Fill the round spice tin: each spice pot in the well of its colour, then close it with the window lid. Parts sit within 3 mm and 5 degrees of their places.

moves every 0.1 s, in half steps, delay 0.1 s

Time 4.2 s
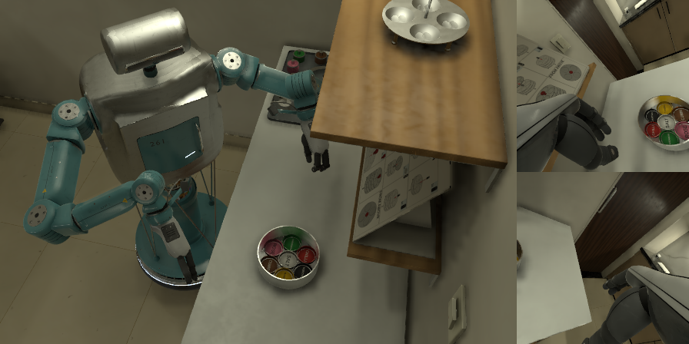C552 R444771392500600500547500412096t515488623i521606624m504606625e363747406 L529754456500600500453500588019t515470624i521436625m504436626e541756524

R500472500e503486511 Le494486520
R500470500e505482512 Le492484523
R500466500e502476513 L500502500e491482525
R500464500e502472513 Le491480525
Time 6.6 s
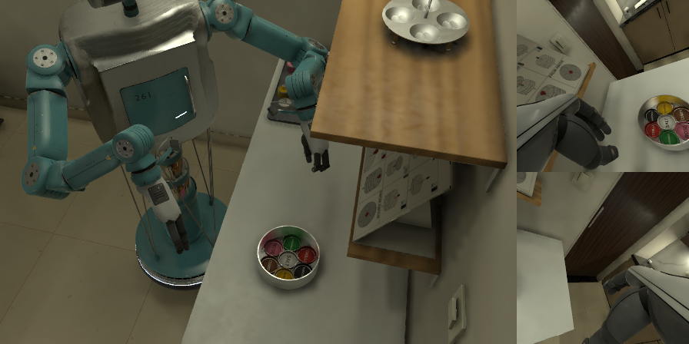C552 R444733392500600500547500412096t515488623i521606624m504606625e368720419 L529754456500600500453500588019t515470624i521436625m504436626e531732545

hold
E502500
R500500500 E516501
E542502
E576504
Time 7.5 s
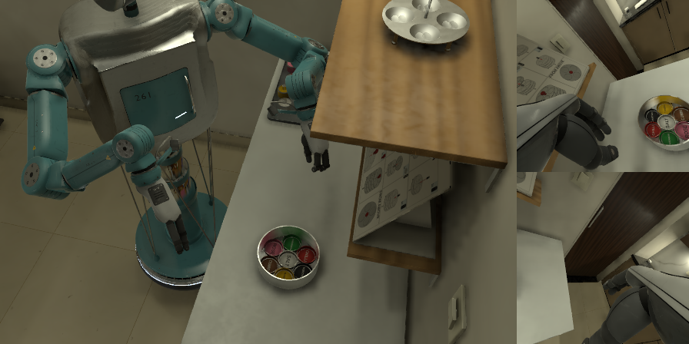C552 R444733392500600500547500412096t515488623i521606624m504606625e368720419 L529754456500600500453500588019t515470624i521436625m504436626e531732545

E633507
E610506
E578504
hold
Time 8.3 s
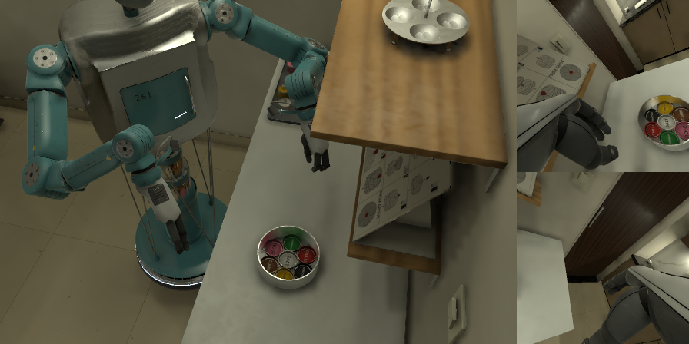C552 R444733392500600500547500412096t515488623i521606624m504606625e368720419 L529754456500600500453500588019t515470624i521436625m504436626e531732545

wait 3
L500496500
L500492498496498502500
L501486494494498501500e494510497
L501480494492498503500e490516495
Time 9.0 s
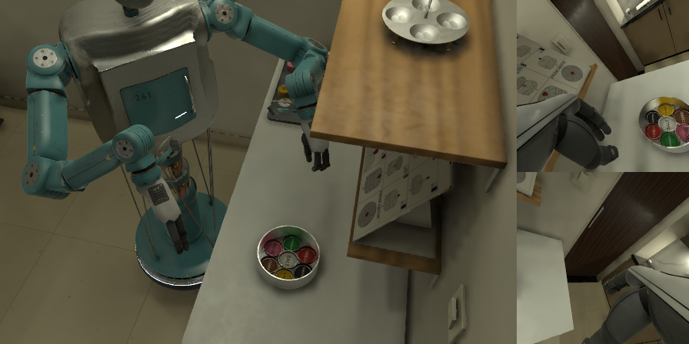C552 R444733392500600500547500412096t515488623i521606624m504606625e368720419 L529753456500600499452501588019t515470624i521436625m504436626e531731545

L503474492490496503500e490518495
L505468494486494505500e488518495
L506464497484492505500e484524495
L512460499481492506500e482526494
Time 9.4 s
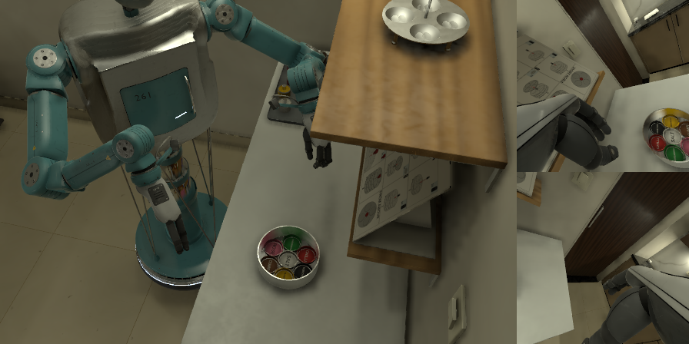C552 R444733392500600500547500412096t515488623i521606624m504606625e368720419 L530747454497599489449508586019t515470624i521436625m504436626e529735544

L518460504481490508500e480528496
L523458510479486508500e476532496
L529458519479482508500e472534498
L536462527477478510500e470536499
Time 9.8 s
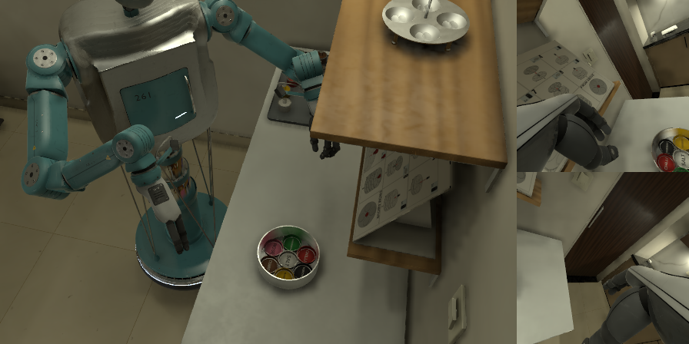C552 R444733392500600500547500412096t515488623i521606624m504606625e368720419 L534738455493596474441517579019t515470624i521436625m504436626e525741543

L545468538477476512500e466538503
L552478551479472514500e461542505
L557486565481468514500e457540506
L559496579483464517500e455542508
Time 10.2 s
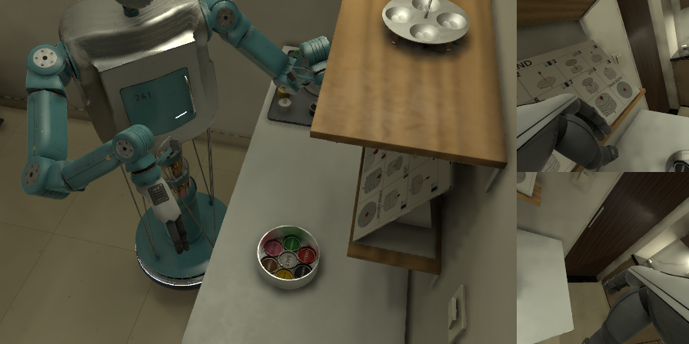C552 R444733392500600500547500412096t515488623i521606624m504606625e368720419 L543731463491590457426523563019t515470624i521436625m504436626e517749543

L562508596484460517500e451542512
L561522610486458517500e446540515
L554536623488456517500e442538521
L546548639492452519500e438536523
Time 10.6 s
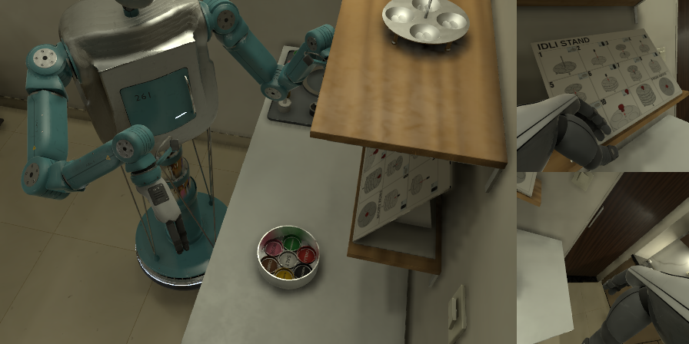C552 R444733392500600500547500412096t515488623i521606624m504606625e368720419 L556733484495583444409519537019t515470624i521436625m504436626e507758545

L535556650496450520500e438534523
L524562659500448518500e438528523
L514562666505448514500e438524521
L505558671509450511500e444518517
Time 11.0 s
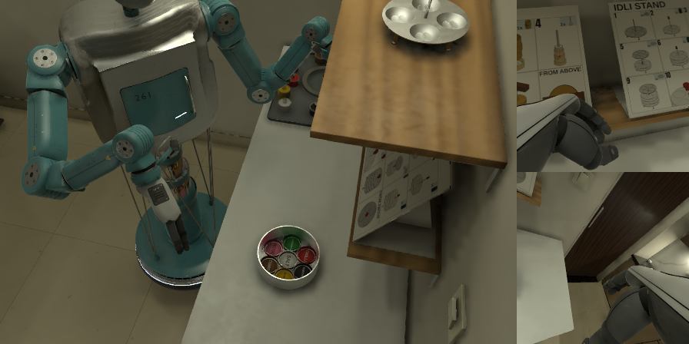C552 R444733392500600500547500412096t515488623i521606624m504606625e368720419 L562744512503581441400508505019t515470624i521436625m504436626e493765550

L497552672514454505500e453514510
L491546670520458500500e462512503
L484544665524462498500e468508495
L474544660528466500500e477506488
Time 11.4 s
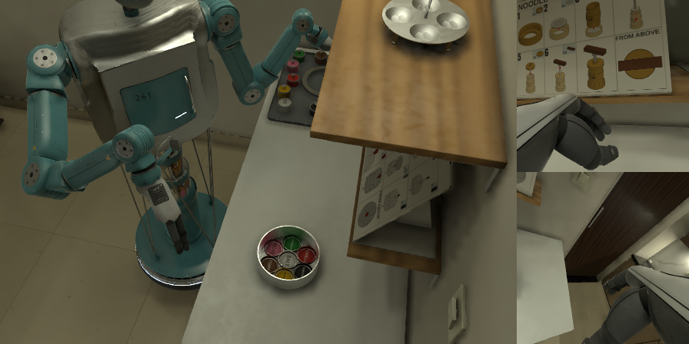C552 R444733392500600500547500412096t515488623i521606624m504606625e368720419 L561756553520586454405505469019t515470624i521436625m504436626e483769552

L463544651530470503500e481504484
L452544638530474505500e486504481
L441546621529476509500e488504479
L435548607527480512500e488502479
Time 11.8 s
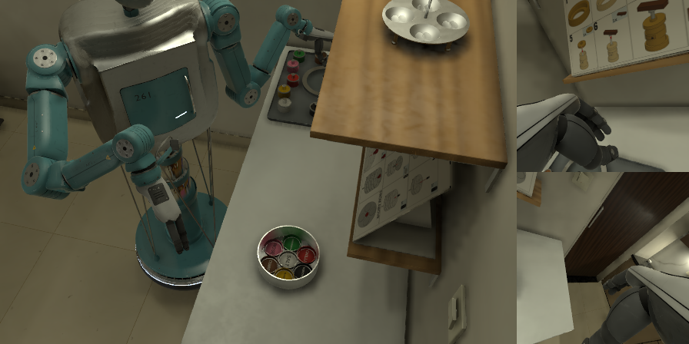C552 R444733392500600500547500412096t515488623i521606624m504606625e368720419 L553765581525593473412510453019t515470624i521436625m504436626e478770549

L430546592525482516500e490500481
L429542578521486518500e491500483
L432538562517488515500e493502485
L440532549515490515500e493502487
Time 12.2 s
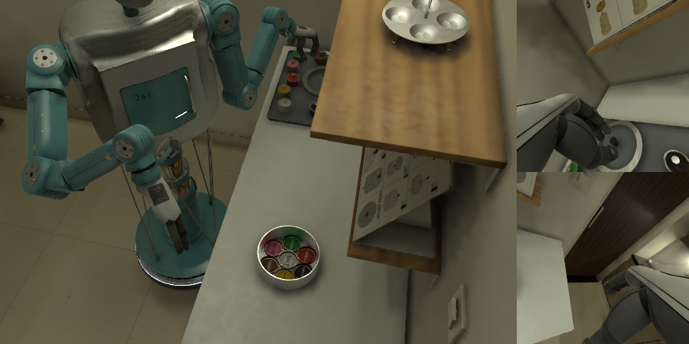C552 R444733392500600500547500412096t515488623i521606624m504606625e368720419 L536775604516599494418509443019t515470624i521436625m504436626e476770545

L449528538511492515500e495500490
L459520529509494511500e497500492
L470514520505496508500e497500494
L483508509e498500496
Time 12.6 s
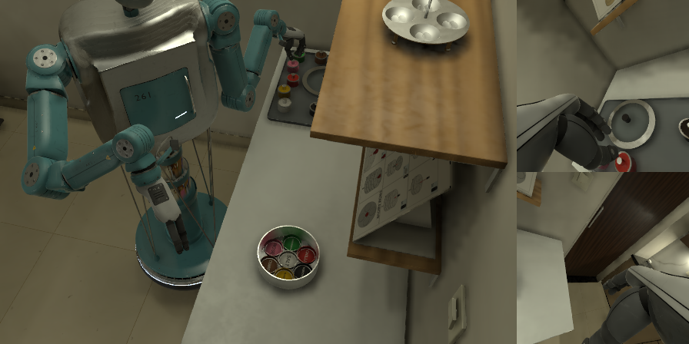C552 R444733392500600500547500412096t515488623i521606624m504606625e368720419 L526780611508600501421507439019t515470624i521436625m504436626e475770543

hold
hold
L502500502
L506502519
L510506541502500500500
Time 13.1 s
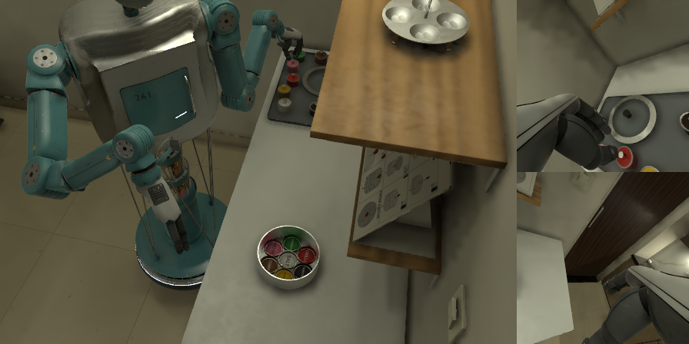C552 R444733392500600500547500412096t515488623i521606624m504606625e368720419 L523782612505600502421505439019t515471624i521436625m504436626e475770543

L514512567
L518516588
L521518600
L525518605
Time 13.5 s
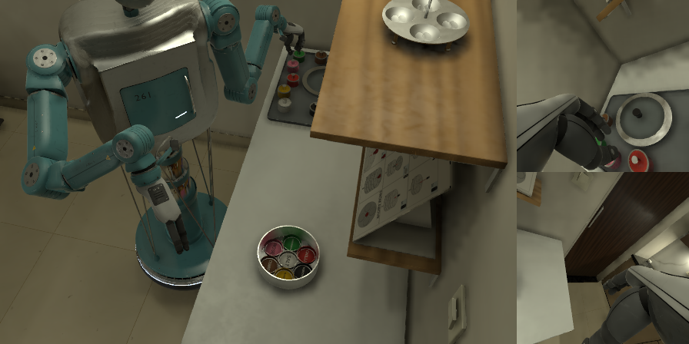C552 R444733392500600500547500412096t515488623i521606624m504606625e368720419 L526784625505600502421505439019t515470624i521436625m504436626e477769554

L525524605502500500500
L523530604
L523538600502502500500e497468586
L522548596e480464589
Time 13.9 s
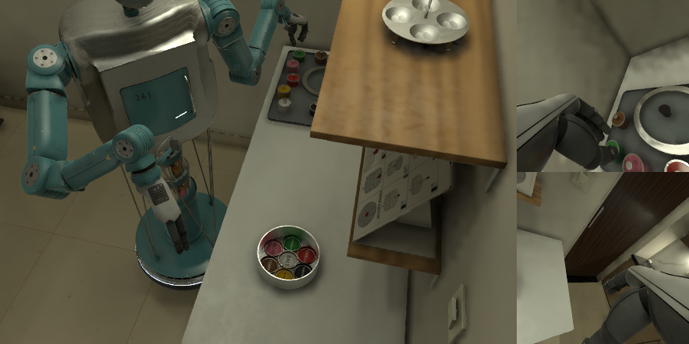C552 R444733392500600500547500412096t515488623i521606624m504606625e368720419 L530788644505600502421505439019t515470624i521436625m504436626e480765572

L517562582502500500500e475464578
L512572565e487466561
L507566541e499476536
L502552518
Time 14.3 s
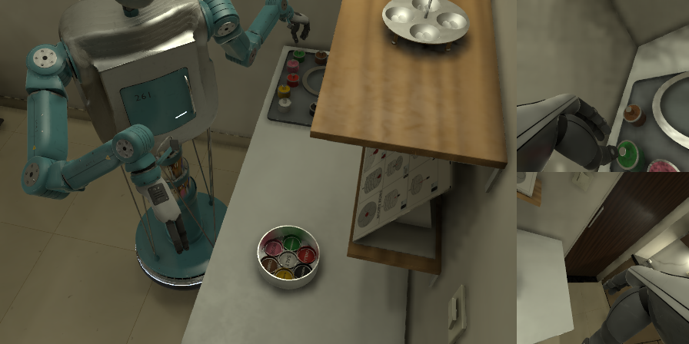C552 R444733392500600500547500412096t515488623i521606624m504606625e368720419 L534799663504600502420504440019t515470624i521436625m504436626e477757589

L500530504502500500500
L500510500
hold
hold
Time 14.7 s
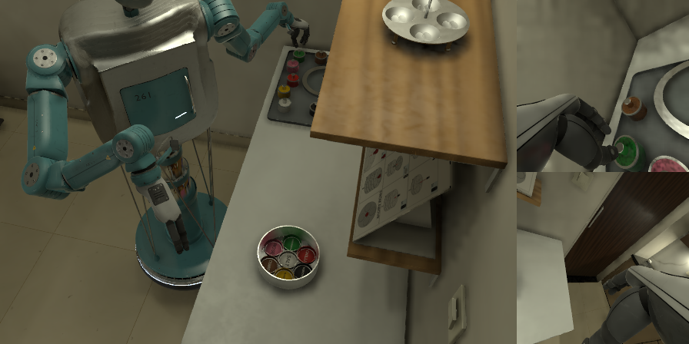C552 R444733392500600500547500412096t515488623i521606624m504606625e368720419 L534808667504600503420505440019t515470624i521436625m504436626e478755591

L500522498
L500542496
L500546496
L500534498e493496507
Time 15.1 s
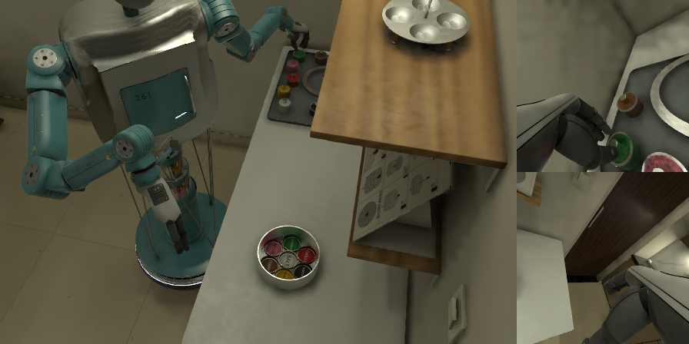C552 R444733392500600500547500412096t515488623i521606624m504606625e368720419 L534813667504600503420505440019t515470624i521436625m504436626e478755591

L498518500e489496507
hold
L500500500
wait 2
Lt500494500i500505500m500506500
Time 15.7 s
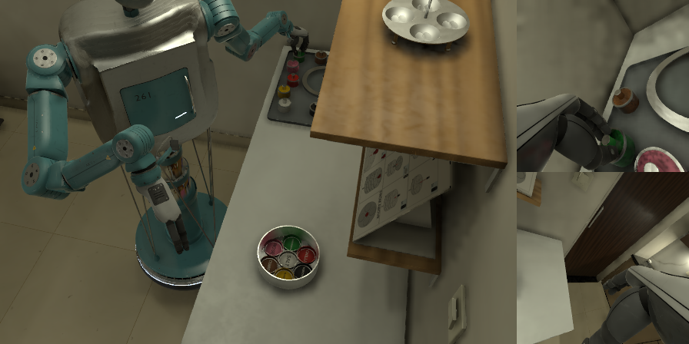C552 R444733392500600500547500412096t515488623i521606624m504606625e368720419 L534817666504600503420505440019t515470624i521436625m504436626e477754592

hold
Li500505500m500506500
Lt500499500i500506500m500506500
Li500501500m500506500
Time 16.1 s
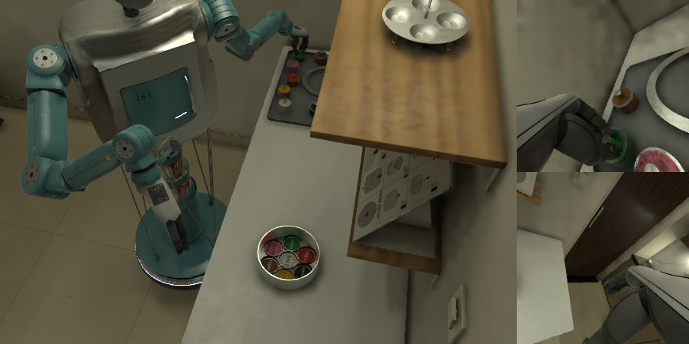C552 R444733392500600500547500412096t515488623i521606624m504606625e368720419 L534817666504600503420505440011t515467625i521440626m504441626e477754592

Lt500495499i500503499m500502499
Lt501488497i500504498m500501498
Lt501485495i499507497m500501497
Lt501489496i499506498m500502498e492498503
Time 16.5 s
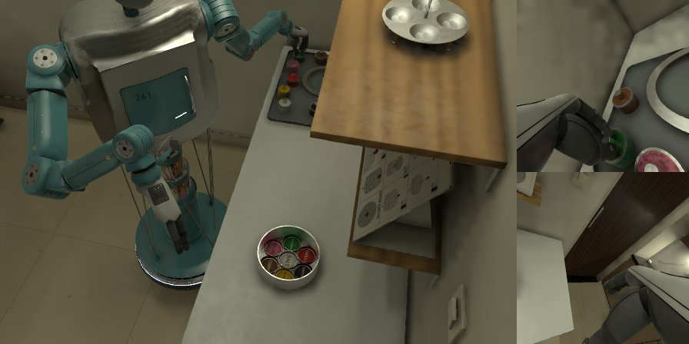C552 R444733392500600500547500412096t515488623i521606624m504606625e368720419 L534817666504600503420505440009t515466625i521441626m504443626e477754592

Lt501490497i499507498m500505498e479492514
Li500508498e468488523
L500500500e466482525
Le470480527
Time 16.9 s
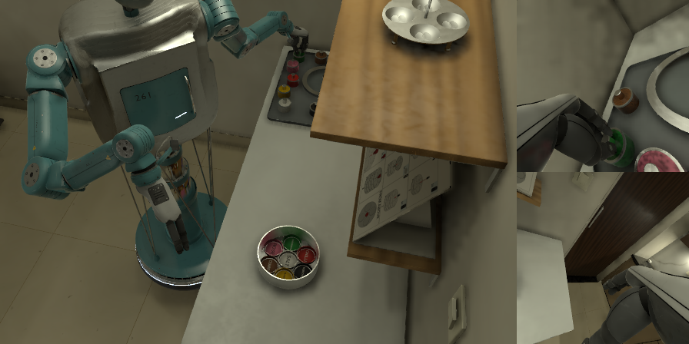C552 R444733392500600500547500412096t515488623i521606624m504606625e368720419 L534817666504600503420505440008t515465624i521442626m504443625e473753594

Le472476528
Le475474528
Le479470528
Le483468529
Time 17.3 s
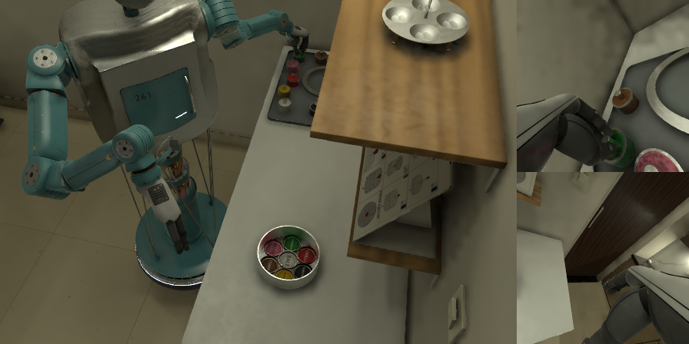C552 R444733392500600500547500412096t515488623i521606624m504606625e368720419 L535817666504600503420505440008t515465624i522442626m504443625e468748600

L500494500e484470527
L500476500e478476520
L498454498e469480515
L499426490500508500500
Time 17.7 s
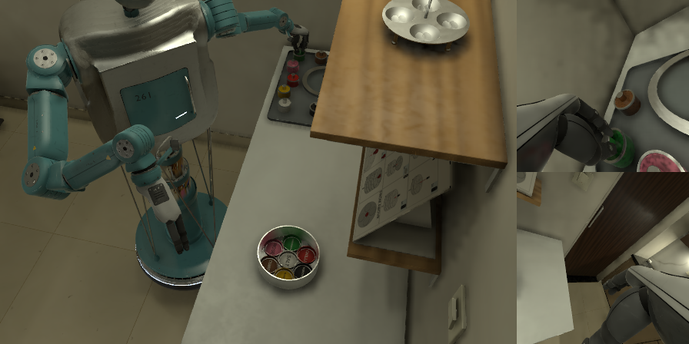C552 R444733392500600500547500412096t515488623i521606624m504606625e368721419 L534814666504600503420505440007t515465624i522443626m504443625e464742606

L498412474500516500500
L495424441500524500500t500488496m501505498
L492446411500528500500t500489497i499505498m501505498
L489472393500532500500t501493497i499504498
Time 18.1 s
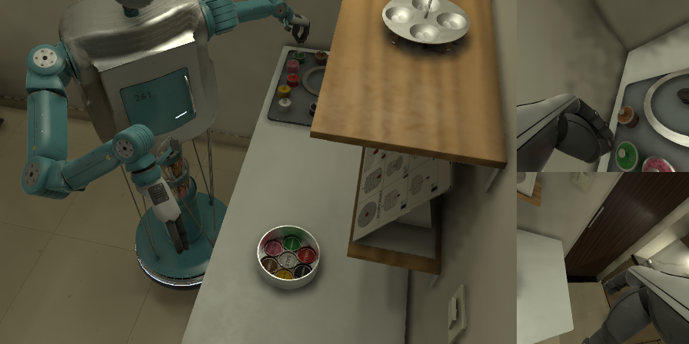C552 R444733392500600500547500412096t515488623i521606624m504606625e368720419 L534798658504600503413505450000t516457622i521447624m504447624e452737608

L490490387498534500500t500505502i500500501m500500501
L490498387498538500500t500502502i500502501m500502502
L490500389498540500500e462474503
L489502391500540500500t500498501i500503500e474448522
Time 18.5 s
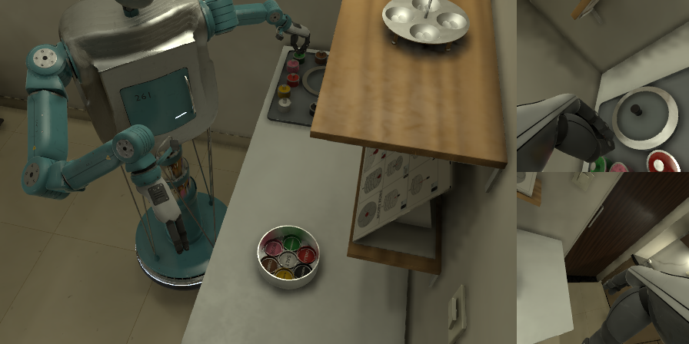C552 R444733392500600500547500412096t515488623i521606624m504606625e368720419 L532796634505600502404505473000t515460624i521447625m504448625e440737605

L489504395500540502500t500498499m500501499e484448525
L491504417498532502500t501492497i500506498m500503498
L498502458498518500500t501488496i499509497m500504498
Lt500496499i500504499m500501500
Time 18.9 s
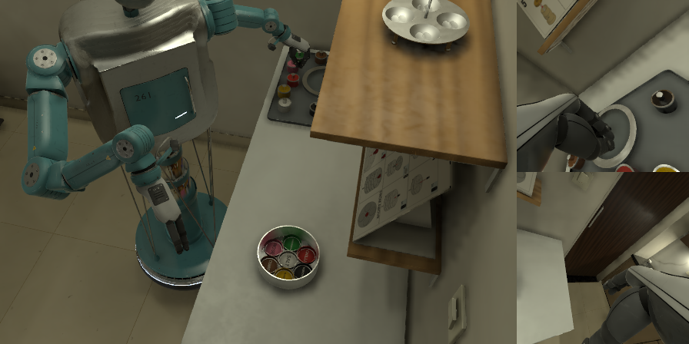C552 R444733392500600500547500412096t515488623i521606624m504606625e368721419 L530796615505600501400505498000t515458624i521449626m504450625e436729608

hold
L500500500
L501502514t501499499i500501499m500498500
L503504532t501505500i500494500m500492500e510498505
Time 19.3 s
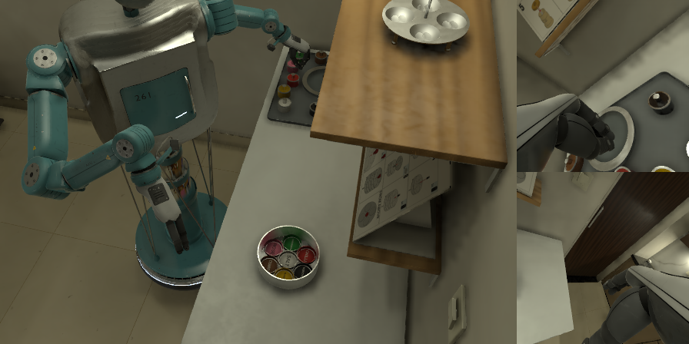C552 R444733392500600500547500412096t515488623i521606624m504606625e368720419 L531796615505600501400505499000t515458624i522449626m504450625e436728608

L506506551500492500500t500510500i500489501m500491500e510518495
L507508561500480500500t500511500i500489500m500488500e510542481
L505508561500470500500e508544477
L503508552500464500500t500504500
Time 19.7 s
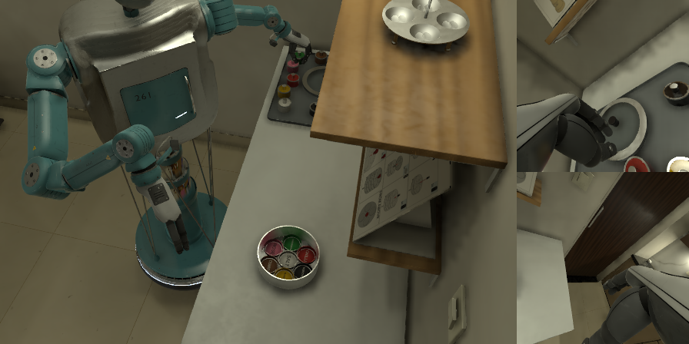C552 R444733392500600500547500412096t515488623i521606624m504606625e368721419 L532797626505600501401505490013t515468624i522439626m504440625e438732607

L504506545502462500500i500498500
L505506541502462500500
L505506537500462498500
L503504534500462500500
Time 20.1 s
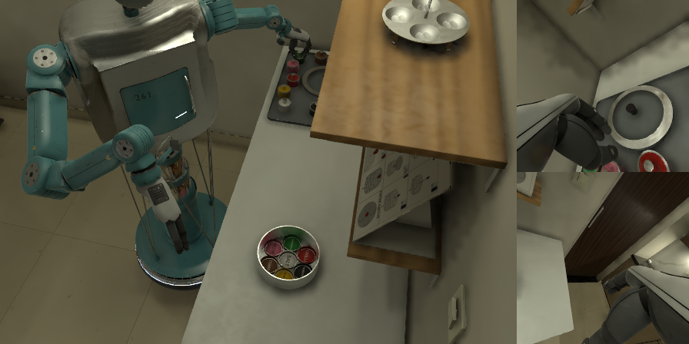C552 R444733392500600500547500412096t515488623i521606624m504606625e368720419 L532799635504600502407505463019t515470624i522436626m504436625e440738604

L503504534502462500500
L505504533502462500500
L505504533500462500500
L503504532500462500500
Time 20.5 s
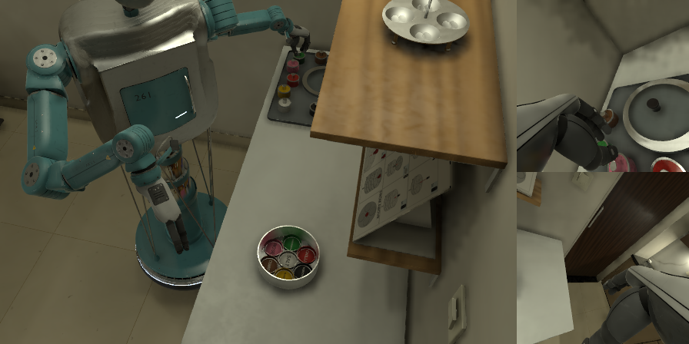C552 R444733392500600500547500412096t515488623i521606624m504606625e368720419 L533800642504600503421505439019t515470624i522436626m504436625e443744600

L503506532500462500500
L503504532502464500500e529514494
L503506532502464500500e530512497
L505504533500462500500
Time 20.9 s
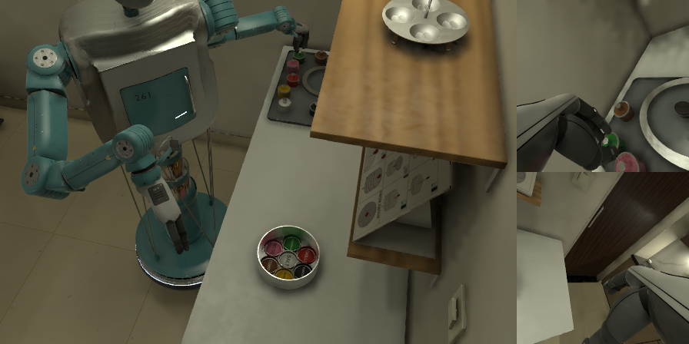C552 R444733392500600500547500412096t515488623i521606624m504606625e368720419 L533801649503600504440505420019t515470624i522436626m504436625e450748598

L505506535500462500500
L505508537500462500500
L505512539502462500500
L505518541500464500500
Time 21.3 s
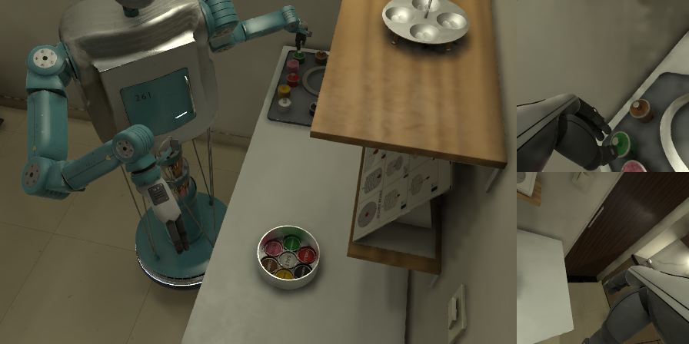C552 R444733392500600500547500412096t515488623i521606624m504606625e368720419 L534802657502600504465505406019t515470624i522436626m504436625e458751598

L503524534500468500500
L504532526502474500500
L503526514502484500500
hold
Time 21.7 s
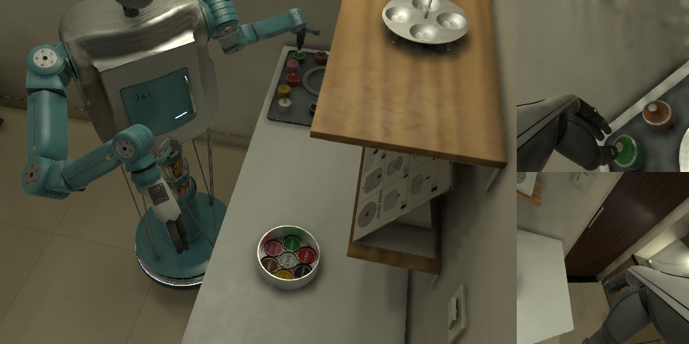C552 R444733392500600500547500412096t515488623i521606624m504606625e368720419 L534807663501600505484505401019t515470624i522436626m504436625e468751597

hold
hold
hold
L500522500
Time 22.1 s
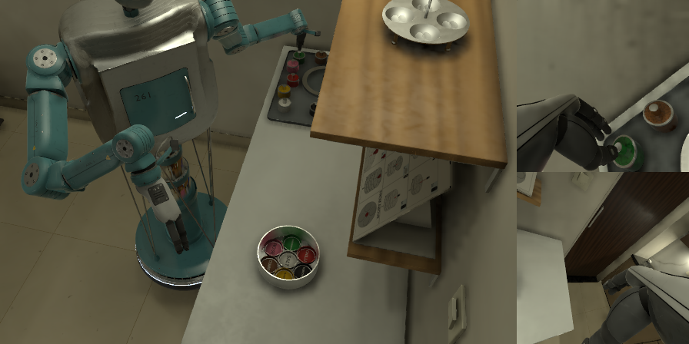C552 R444733392500600500547500412096t515488623i521606624m504606625e368720419 L535808664501600505487505401019t515470624i522436626m504436625e470751597

L498542502
L500544500
L502532500
L500518500
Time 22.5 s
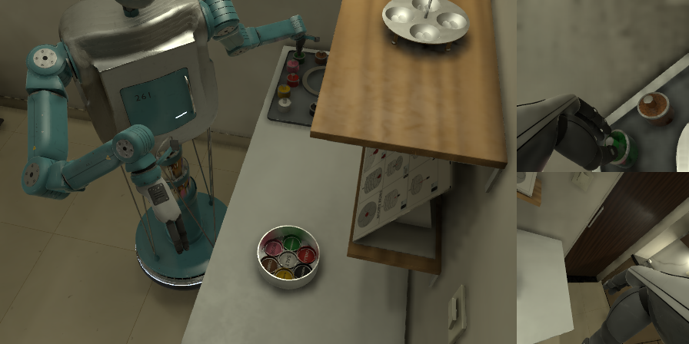C552 R444733392500600500547500412096t515488623i521606624m504606625e368720419 L534816664501600505487505401019t515470624i522436626m504436625e472752596

hold
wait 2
Lt500498500i500504499m500502500
Lt500496500i500506499m500504500
Li500505500m500504500
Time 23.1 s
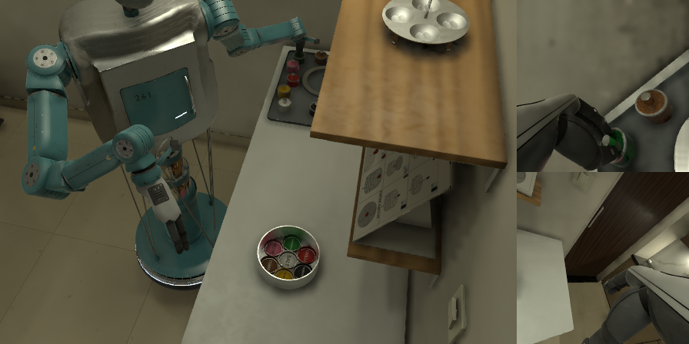C552 R444733392500600500547500412096t515488623i521606624m504606625e368720419 L534817664501600505487505401018t515470624i522437626m504437625e473752595

Lt500496500i500504500m500505500
Lt500501500i500499500m500505500
hold
Lt500499500i499501500m499500500
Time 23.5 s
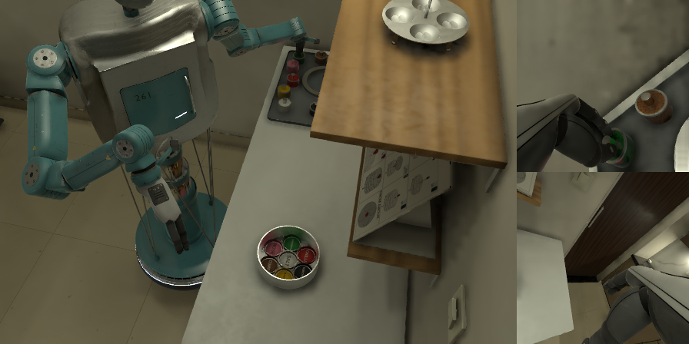C552 R444733392500600500547500412096t515488623i521606624m504606625e368720419 L534817664501600505487505401011t515467624i522441625m504442625e473752595

Lt501494498i499504499m500500499
Lt501491498i499506499m500500499
Lt500494499i500504499
L500496500t500494498i500505498m500502499
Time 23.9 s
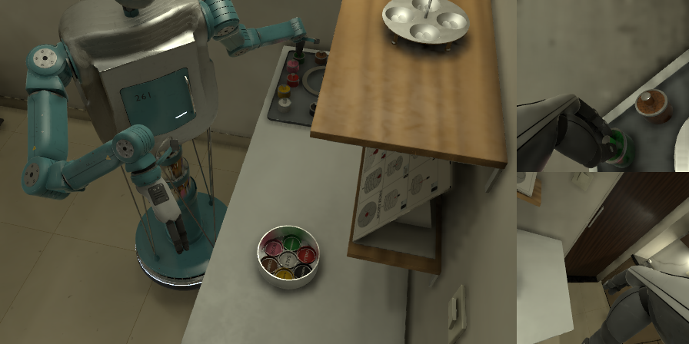C552 R444733392500600500547500412096t515488623i521606624m504606625e368720419 L534817664501600505487505401009t515466624i521441625m504442625e473753595

L500480500t500493498i500506498m500503499
L500458498t501492498
L501432492500504500500
L500414478500508500500t501491497i499506498
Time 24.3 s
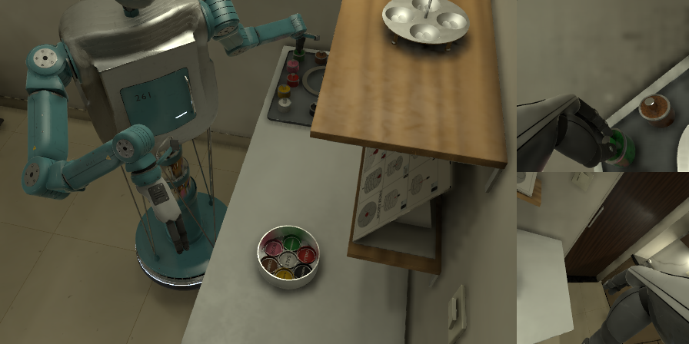C552 R444733392500600500547500412096t515488623i521606624m504606625e368720419 L534811663501600505487505401009t515466624i521442625m504443625e471752596

L497422446500512500500t501490497i499507498m500503499
L495444415500514500500t501488496i499508497
L495470397500516502500
L494486389498518502500i500509497m500504499e452520472
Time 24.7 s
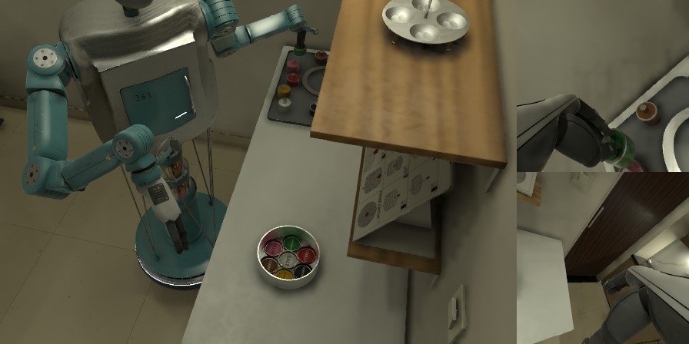C552 R444733392500600500547500412096t515488623i521606624m504606625e368720419 L534798653502600506479506402008t515466624i521442625m504443625e461753595

L494496387498520500500m501504498e455518468
L494500385498522500500e459518464
L496502385498522500500e463514469
L494502387500522502500e462498493
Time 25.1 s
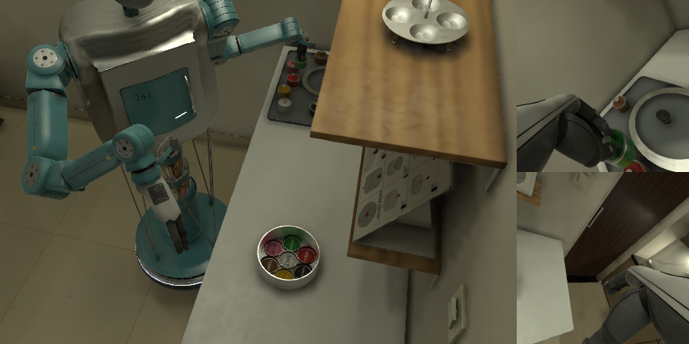C552 R444733392500600500547500412096t515488623i521606624m504606625e368720419 L533796630502600505466506406008t515466624i522442625m504443625e452757588

L494500387500524500500e466480519
L494500389498526500500e475468536
L492502389498526502500e489468537
L492502387498526502500e496484518
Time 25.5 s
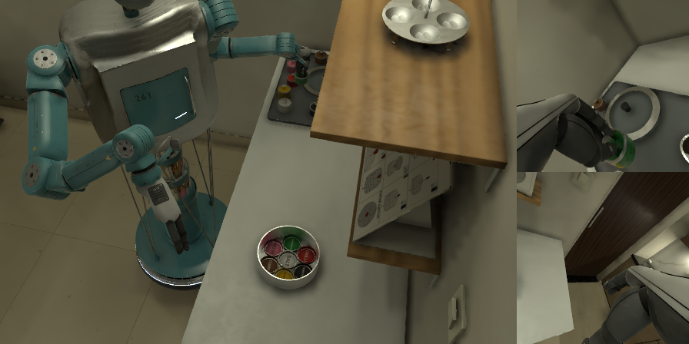C552 R444733392500600500547500412096t515488623i521606624m504606625e368721419 L532796606503600505450506414008t515466624i522442625m505443625e445755589

L494502387498528500500e505494510
L494500387498528500500e522488522
L492500389500528500500e543480538
L492500389500528502500t502488497e563480540
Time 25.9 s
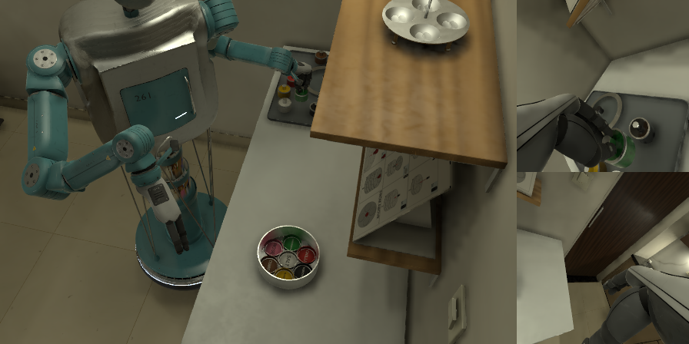C552 R444733392500600500547500412096t515488623i521606624m504606625e368721419 L531796579504600504432506427008t515466624i522442625m505443625e446752593

L490500389498528502500e568492522
L490500389498528502500e557512493
L490500389498528500500e543532468
L490500389500530500500e532542451
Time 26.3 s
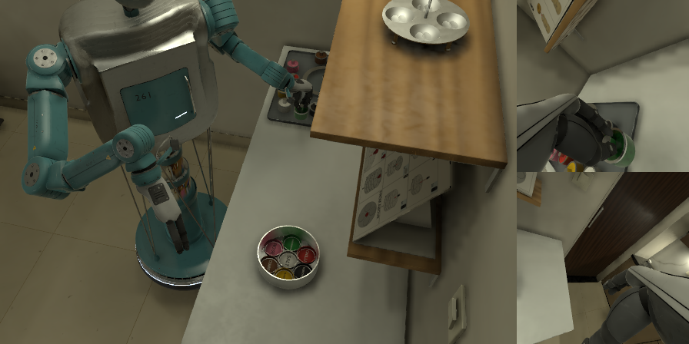C552 R444733392500600500547500412096t515488623i521606624m504606625e368720419 L530796559504600503420505440008t515466624i522442625m505443625e459751597

L490500389500530500500
L490500389498528502500
L490500389498528502500
L488500389500528500500e542532437
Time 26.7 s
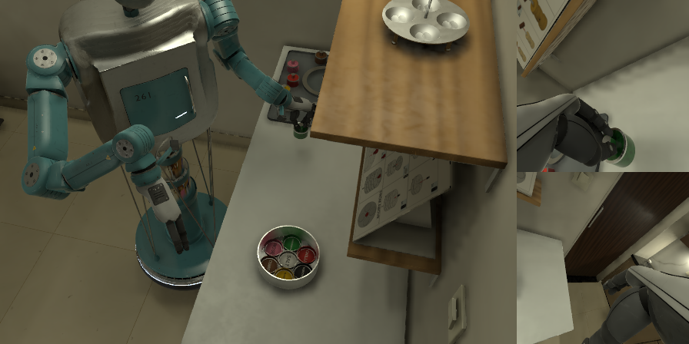C552 R444733392500600500547500412096t515488623i521606624m504606625e368720419 L528796535505600502409505458008t515466624i522442625m505443625e466759587

L486500388500528500500e542528435
L488500389500528500500
L486498388498526502500
L486498388498526502500
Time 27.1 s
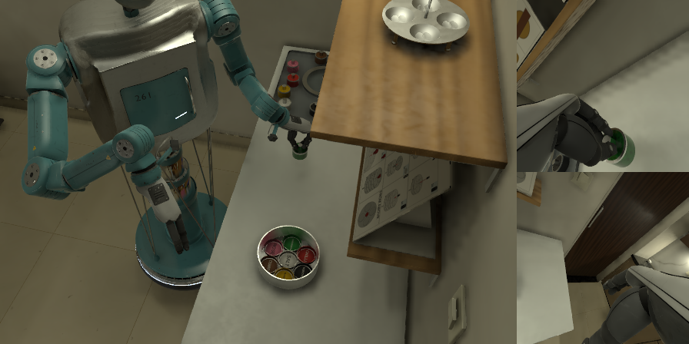C552 R444733392500600500547500412096t515488623i521606624m504606625e368721419 L525796508505600502402506480008t515466624i522442625m505443625e475766572

L483500390498524500500
L483500390498524500500t503488496e521508422
L484500388498524500500e521504420
L484498388500522502500e519500417
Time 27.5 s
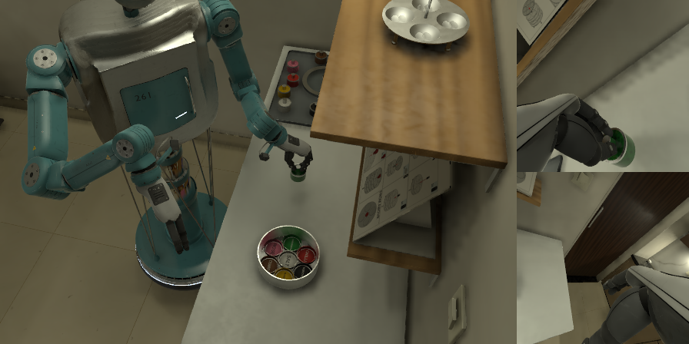C552 R444733392500600500547500412096t515488623i521606624m504606625e368720419 L523796485505600500400505497008t516465624i522442625m505443625e480769555

L483498390500520502500e521494416
L485498390498520500500e517490417
L485500390498518500500e507486416
L483502390498516500500
